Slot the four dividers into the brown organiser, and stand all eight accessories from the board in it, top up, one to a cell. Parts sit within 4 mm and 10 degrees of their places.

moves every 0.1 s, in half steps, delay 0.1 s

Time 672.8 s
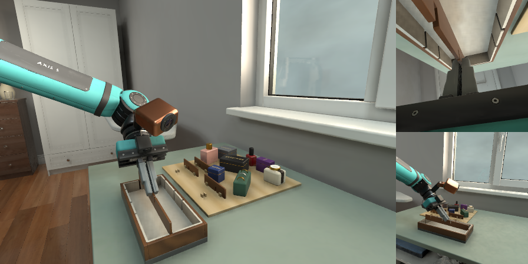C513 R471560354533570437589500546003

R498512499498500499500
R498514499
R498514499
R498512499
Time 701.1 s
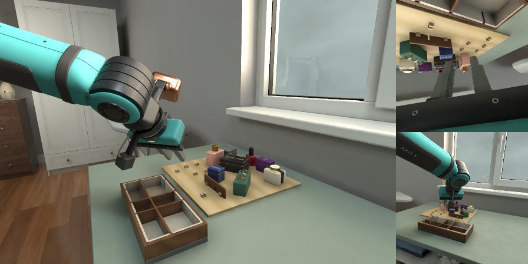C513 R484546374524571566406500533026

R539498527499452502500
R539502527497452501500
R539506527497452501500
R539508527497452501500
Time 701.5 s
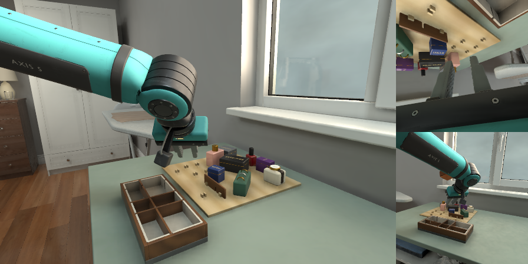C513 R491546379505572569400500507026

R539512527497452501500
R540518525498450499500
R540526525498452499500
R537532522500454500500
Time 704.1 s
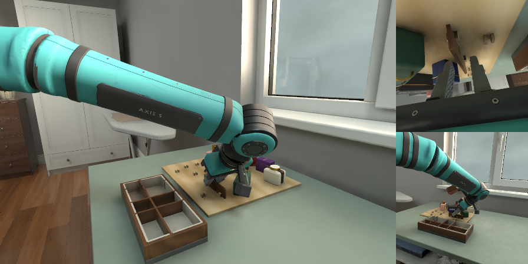C513 R505568386468574560412500453026

hold
hold
R497488501501502498500
R496470501501504498500
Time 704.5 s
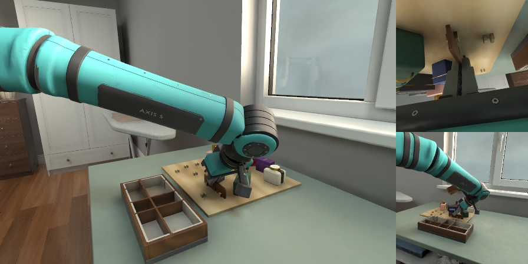C513 R505568386468573560412499453003

R489456500499510497500
R481452500498520499500
R470456500498530499500
R462462499498540499500
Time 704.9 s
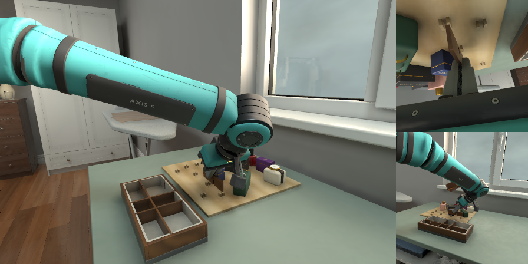C513 R503562386472574562409500459003

R458468498498546499500
R456474497498548499500
R456478497498550499500
R456482497498550499500
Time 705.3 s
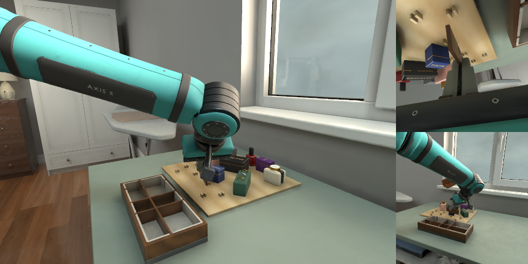C513 R497558385489574566401499484003

R455484495498550499500
R453486494498550499500
R453488494498550499500
R453490494496550499500
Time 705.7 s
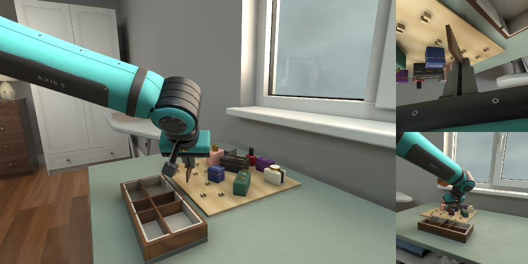C513 R490555385507575566401499512003

R456490493496550499500
R454492492498550499500
R454492492498550499500
R453496490497550501500
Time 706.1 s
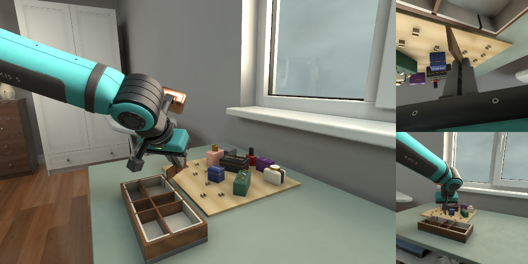C513 R483554383526576560408500540003

R455496490497550501500
R453498490497550501500
R453500490498550499500
R451502489498550499500
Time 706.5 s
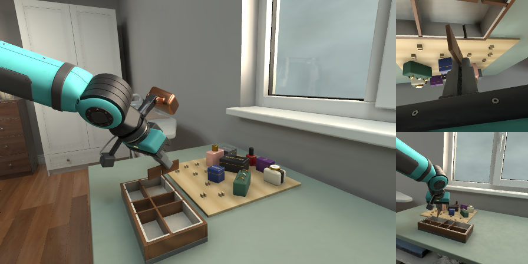C513 R475554382541577549424499564003

R455504490498548499500
R457508491499544502500
R463514491499536502500
R470518494499528502500
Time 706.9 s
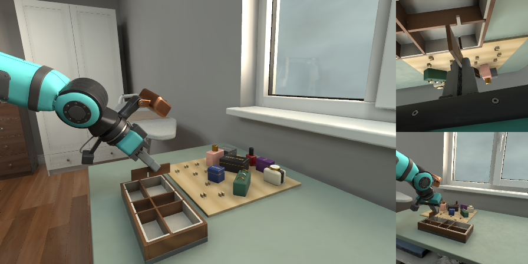C513 R468556380552577536443500582003

R480518495499520502500
R488510498
R494504498
hold
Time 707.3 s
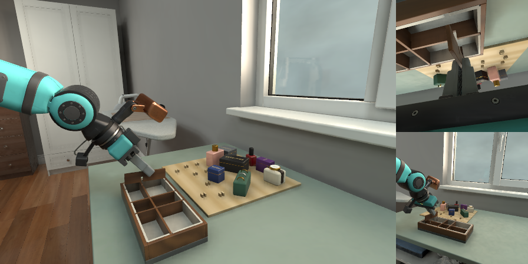C513 R465558379555578530453500588003

R498498499
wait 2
R498500499501500498500
R499504497
R499508497
R499510497
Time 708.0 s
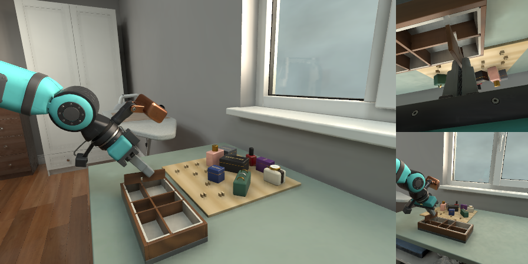C513 R465559379555578530453500588003

R500508500
R502506501501500498500
R499504502503500492500
R498504499505500487500
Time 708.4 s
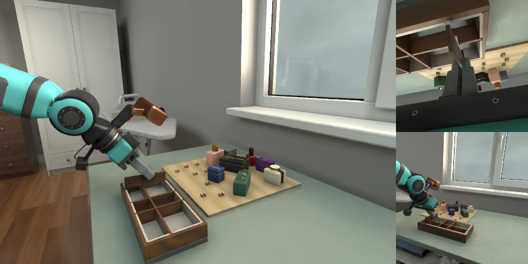C513 R465561379556577530453500588003

R496506499505500487500
R497510497
R498512499
R498514499
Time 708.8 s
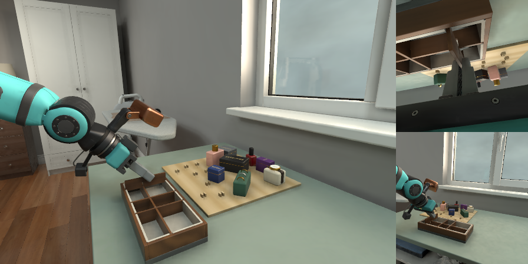C513 R465562379560573532453500588003

R498514499
R496512499
R498512499
R498512499
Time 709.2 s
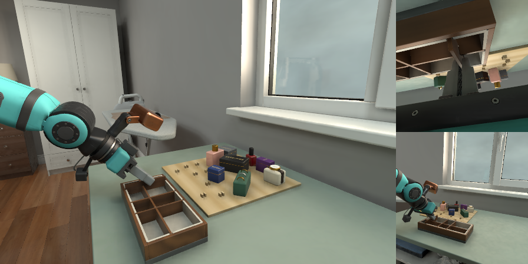C513 R465565379560573532453500588003

R498514499
R498512499
hold
hold
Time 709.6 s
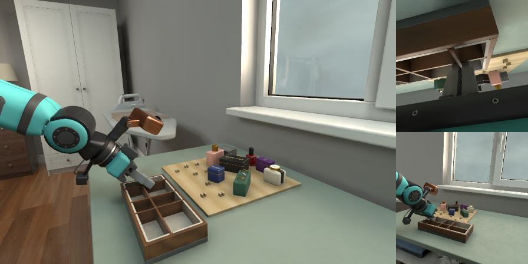C513 R465567379561573532453500588003

R498500499500500500512
hold
hold
hold
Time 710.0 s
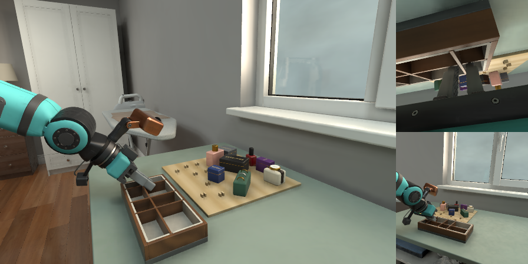C513 R465568379560573532453500588015

hold
R498486499
R498468499
R504444506
